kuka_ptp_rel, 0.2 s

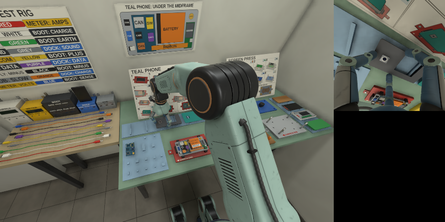R joints -11 29 85 -4 55 103, 528 102 830, 0 -1 -100, -1 -100 1, 75, tips 0 -40 146, 42 24 147, -43 24 147. Torso joints 145. Base. Head -14 46. Camera 62 190 1396, 68 -17 -72, -25 -97 0

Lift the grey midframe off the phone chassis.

PTP_REL {A1 0.00, A2 -0.07, A3 0.10, A4 0.00, A5 -0.05, A6 0.00}
GRIP(103.1)
SET_thumb({thumb_x 0.0, thumb_y -11.2, thumb_z -0.8})
SET_index({index_x 5.4, index_y 3.3, index_z -0.6})
SET_middle({middle_x -5.1, middle_y 3.0, middle_z -0.5})
